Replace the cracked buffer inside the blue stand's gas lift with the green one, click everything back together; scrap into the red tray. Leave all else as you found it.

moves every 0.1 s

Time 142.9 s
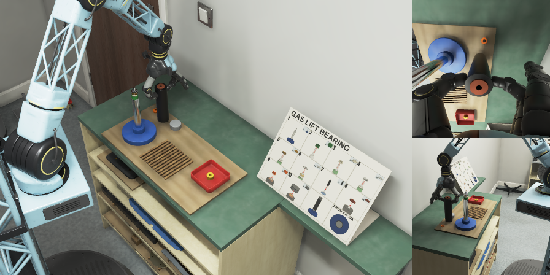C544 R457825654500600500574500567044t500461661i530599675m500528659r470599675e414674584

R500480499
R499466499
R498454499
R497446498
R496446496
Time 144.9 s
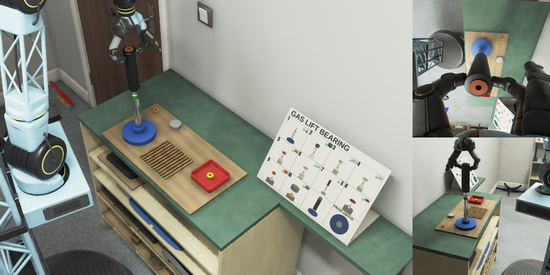C544 R434767633499600500574501567044t500461661i530599675m500528658r470599675e386651540

R500504499
R500501500
hold
R500499500
hold
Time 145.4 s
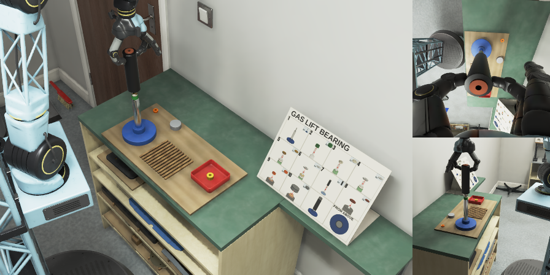C544 R434769633499600499574501567044t500461661i530599675m500528658r470599675e386651540

hold
hold
hold
hold
hold
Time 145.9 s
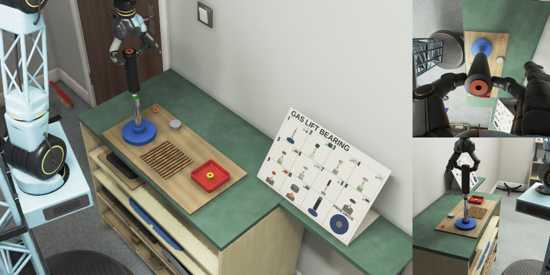C544 R434769633499600500574501567044t500461661i530599675m500528658r470599675e386651540

hold
hold
R500500499
hold
hold
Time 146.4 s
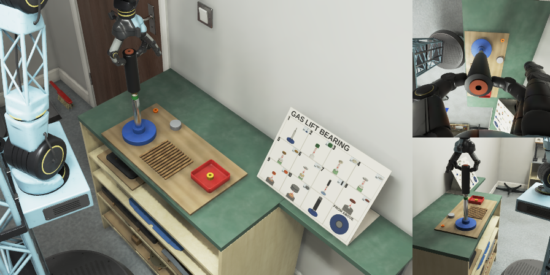C544 R434769633499600499574501567044t500461661i530599675m500528658r470599675e387651540

hold
hold
R499499499
R499500499
R499502499
